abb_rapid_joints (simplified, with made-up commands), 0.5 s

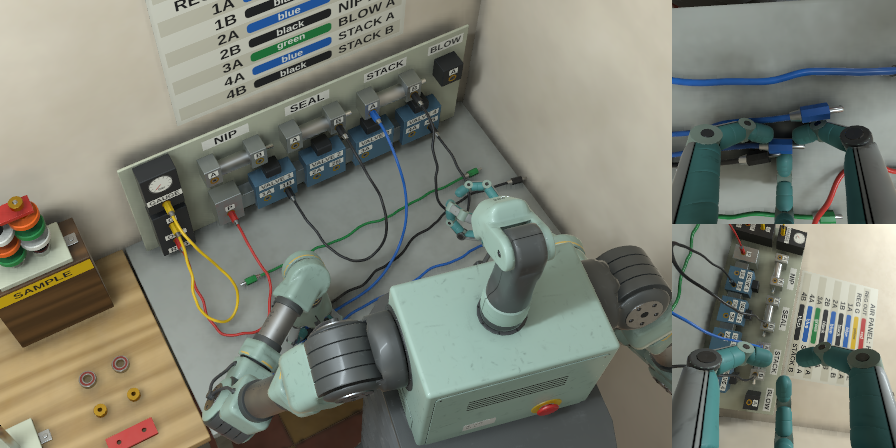R joints -14 30 -17 133 55 -22 -1, 404 -92 271, 75 67 0, 20 -23 95, 29, tips 0 -23 132, 20 11 133, -20 11 133. L joints 11 31 -39 111 72 -121 35, 345 208 0, 2 0 -100, -64 77 -1, 25, tips 0 19 133, 19 -10 133, -18 -10 133. Torso joints 509. Base. Camera -439 353 1761, 49 -13 -86, -26 -96 -1
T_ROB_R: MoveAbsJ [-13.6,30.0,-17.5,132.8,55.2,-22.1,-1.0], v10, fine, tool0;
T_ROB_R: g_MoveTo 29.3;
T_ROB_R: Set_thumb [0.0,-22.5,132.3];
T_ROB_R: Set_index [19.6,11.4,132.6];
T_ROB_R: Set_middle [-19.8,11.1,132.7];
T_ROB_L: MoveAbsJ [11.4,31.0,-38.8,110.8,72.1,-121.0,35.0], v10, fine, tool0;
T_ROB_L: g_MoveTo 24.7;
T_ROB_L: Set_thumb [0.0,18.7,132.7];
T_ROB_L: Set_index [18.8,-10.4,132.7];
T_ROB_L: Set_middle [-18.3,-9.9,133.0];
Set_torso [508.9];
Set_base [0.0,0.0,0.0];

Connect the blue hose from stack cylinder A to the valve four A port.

T_ROB_R: g_MoveTo 29.8;
T_ROB_R: Set_index [20.0,11.7,132.6];
T_ROB_R: Set_middle [-20.1,11.2,132.9];
T_ROB_L: MoveAbsJ [12.2,30.6,-38.6,109.1,71.9,-120.2,33.7], v20, fine, tool0;
T_ROB_L: g_MoveTo 0.0;
T_ROB_L: Set_thumb [0.0,9.0,127.7];
T_ROB_L: Set_index [2.2,-1.3,124.6];
T_ROB_L: Set_middle [-1.7,-1.2,123.9];
Set_base [0.0,0.1,0.0];
